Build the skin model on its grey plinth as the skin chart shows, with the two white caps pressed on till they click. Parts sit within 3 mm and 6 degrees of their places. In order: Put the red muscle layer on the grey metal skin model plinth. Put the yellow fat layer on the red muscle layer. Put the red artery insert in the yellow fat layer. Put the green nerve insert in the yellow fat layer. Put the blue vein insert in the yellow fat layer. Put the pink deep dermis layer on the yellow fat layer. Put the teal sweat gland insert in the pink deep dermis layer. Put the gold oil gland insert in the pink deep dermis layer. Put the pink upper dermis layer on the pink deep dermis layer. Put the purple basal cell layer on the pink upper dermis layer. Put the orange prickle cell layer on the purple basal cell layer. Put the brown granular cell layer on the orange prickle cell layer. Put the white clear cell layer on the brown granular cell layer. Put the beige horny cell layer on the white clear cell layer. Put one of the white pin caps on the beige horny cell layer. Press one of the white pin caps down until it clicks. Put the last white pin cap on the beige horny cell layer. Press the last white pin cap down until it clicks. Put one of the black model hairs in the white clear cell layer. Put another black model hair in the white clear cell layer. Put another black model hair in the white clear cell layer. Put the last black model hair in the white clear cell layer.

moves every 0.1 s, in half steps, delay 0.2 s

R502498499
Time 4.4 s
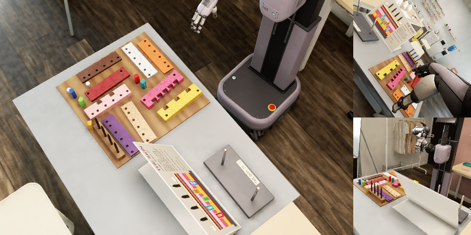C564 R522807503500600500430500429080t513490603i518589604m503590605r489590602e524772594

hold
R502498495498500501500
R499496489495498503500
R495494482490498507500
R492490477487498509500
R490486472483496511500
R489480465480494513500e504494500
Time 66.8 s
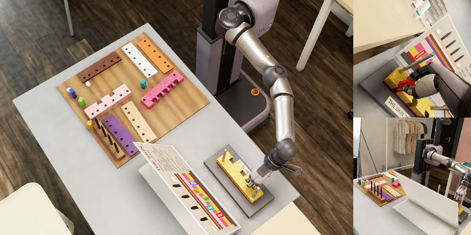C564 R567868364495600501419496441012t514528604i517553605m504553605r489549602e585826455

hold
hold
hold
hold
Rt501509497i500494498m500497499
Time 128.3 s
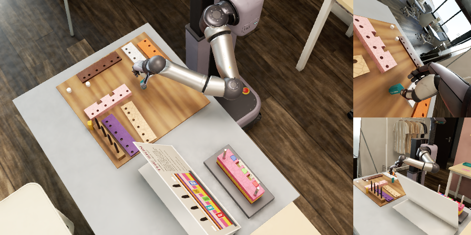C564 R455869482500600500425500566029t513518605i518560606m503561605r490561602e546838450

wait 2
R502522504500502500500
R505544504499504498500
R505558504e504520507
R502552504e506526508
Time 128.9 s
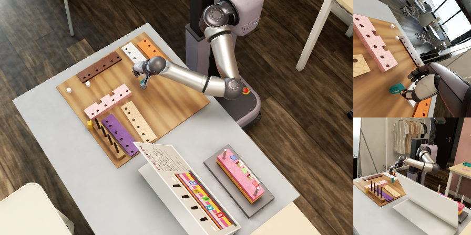C564 R455871482500600500425500567029t513518605i518560606m503561605r490561602e546838450

R502534504e503516505
R501516502e502510504
Re500502500
Rt500504500i500494500m500496500r500495500
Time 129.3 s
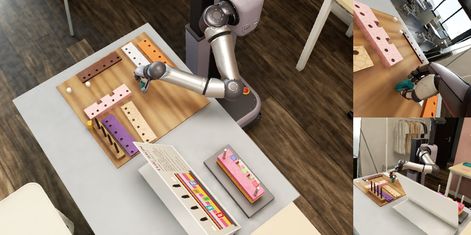C564 R456880483500600500426500568029t513518605i518560606m503561605r490561602e547841451

Rt500512500i500488500m500488500r500487500
Ri500493499
Rt500505500i500493499m500495500r500494499
Rt500502499r500494499
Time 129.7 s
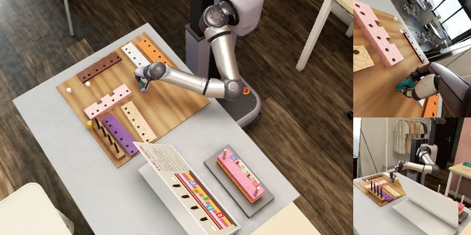C564 R456880483500600500426500567020t513522605i518555606m503556605r490556603e547842451

Rt500508497i500493498m500498498
Rt501514495i499492497m500497498
Rt502516495i499491497m500496498
hold
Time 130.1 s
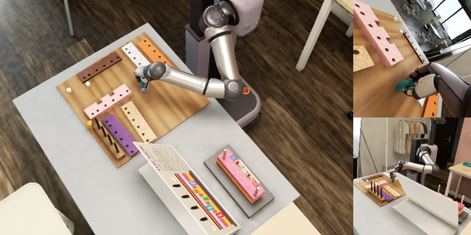C564 R456880483500600500426500568014t513525605i518551606m503552605r490547602e547842451

hold
R503468501i500490497
R505436497
R518404486e508468494
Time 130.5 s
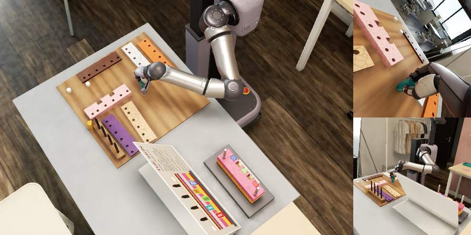C564 R456880483500600500426500567012t513527604i517551606m503552605r490545602e547842451

R531394473e521468498
R543406457501492502500e539474506
R552428448500482500500e558480512
R562448438500472500500e576488524
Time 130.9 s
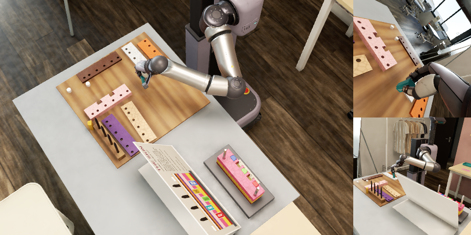C564 R459864479500600500426500567012t513527604i518551606m503552605r490545602e548837450

R575460427498466501500e582494536
R582466416498464501500
R589470411500464500500
R589470408500466500500e576492550
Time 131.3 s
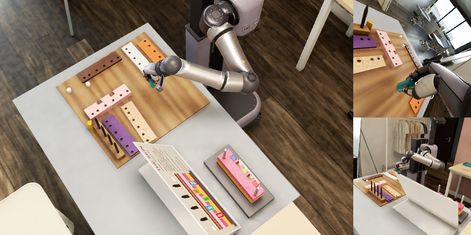C564 R468855470500600500417500556012t513527604i518551606m503552605r490545602e560834454

R591470407500466500500e567494551
R591470407500466500500e556494547
R591470407500466500500e550492544
R591470407500466500500e543486539
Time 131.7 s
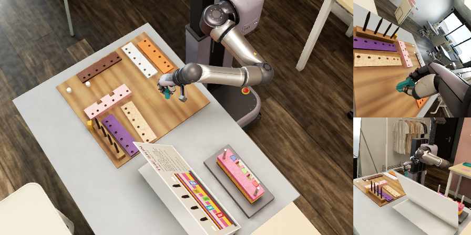C564 R486850451499600500406499535012t513527604i518551606m503552605r490545602e575833463

R589470408498466501500e533486532
R590468410498466501500e528482528
R590468410497466499500e519482519
R592468409499466498500e513480511
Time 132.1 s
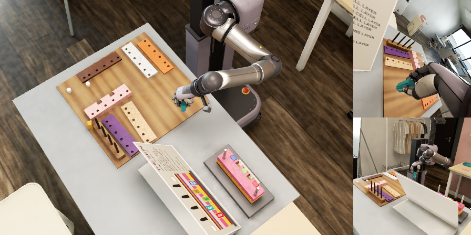C564 R499845436499600500401499517012t513527604i518551606m503552605r490545602e583831470

R591470407500466500500e507480505
R591470407500466500500e506474503
R589470408498466501500e501474497
R590468410497466499500e495474491
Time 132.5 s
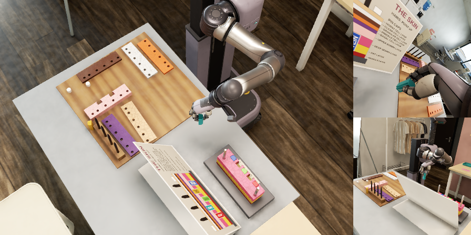C564 R515840419499600499400499496012t513527604i518551606m503552605r490545602e585828472

R590468410498466501500e490474485
R590470410500466500500e484468479
R589470411500464500500
R581478417499462498500
